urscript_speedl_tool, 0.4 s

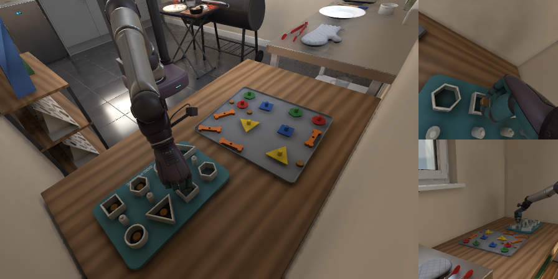R -104 498 307, 0 100 1, 47 0 -88, 9, tips 16 30 124, 15 63 126, 7 45 62, -10 43 56, -22 41 51. Base. Camera 564, -5 72 69, 100 7 0

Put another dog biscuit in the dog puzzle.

speedl(in_tool([0.000, 0.000, 0.004, 0.00, 0.00, 0.00]), a=5)
rq_move(255)
set_thumb([0.000, -0.012, 0.002])
set_index([-0.003, 0.015, 0.006])
set_middle([0.000, 0.000, 0.000])
set_ring([0.000, 0.000, 0.000])
set_little([0.000, 0.000, 0.000])
set_base([0.000, 0.000, 0.000])
